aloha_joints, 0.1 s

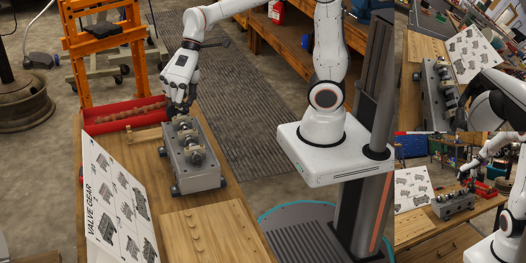R joints 28 0 114 21 72 -114, 518 -98 183, 1 -2 -100, 69 72 0, 0, tips 24 54 155, 26 78 157, 9 62 98, -14 58 87, -30 56 79. Torso joints 472. Base. Camera 758 1172 958, -17 -81 -56, -97 24 -5
[0.496, -0.001, 1.992, 0.369, 1.251, -1.991, 0.00, 0.024, 0.054, 0.155, 0.026, 0.078, 0.157, 0.009, 0.062, 0.098, -0.014, 0.058, 0.087, -0.030, 0.056, 0.079, 0.472, 0.000, 0.000, 0.000]

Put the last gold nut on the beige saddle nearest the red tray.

[0.487, 0.160, 1.811, 0.195, 1.580, -2.384, 0.00, 0.024, 0.056, 0.154, 0.026, 0.076, 0.156, 0.009, 0.062, 0.098, -0.014, 0.058, 0.087, -0.030, 0.056, 0.079, 0.472, 0.000, 0.000, 0.000]
